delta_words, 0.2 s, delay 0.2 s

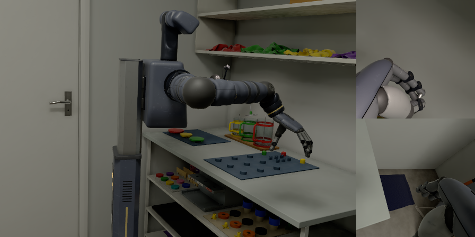R 400 324 1236, 0 100 0, 96 0 -29, 96, tips 15 -12 123, 21 106 124, 4 106 125, -13 107 122, -28 104 102. L 449 241 2292, 83 38 -40, -43 0 -90, 0, tips 15 -38 125, 23 -53 125, 7 -52 125, -10 -43 56, -22 -42 51. Base. Camera 565, 1 19 98, 100 -5 0

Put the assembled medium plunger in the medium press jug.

R near 1 L right 12 down 8 away 25 tipnear 1 ccw 8 tipright 2 close 1t500491497i499502499m499507496r500500500l501500501 B500500500
